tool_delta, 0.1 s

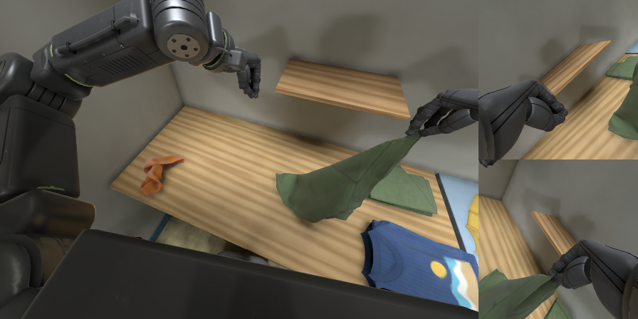R 340 222 219, -1 99 17, -5 -17 98, 0, tips 9 35 104, 19 40 105, 4 47 106, -11 38 102, -24 40 92. L 32 221 343, 24 97 3, -59 17 -79, 0, tips 11 -37 103, 19 -42 105, 3 -41 106, -11 -42 102, -24 -44 92. Base. Head 10 55. Camera 744, 0 82 57, 100 0 0

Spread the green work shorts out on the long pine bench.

R500500499t508528486i496484492m500490495r500500500l500500500 L500500500t500499499i500501500m499500500r500500500l500500500 B500500500 E500500
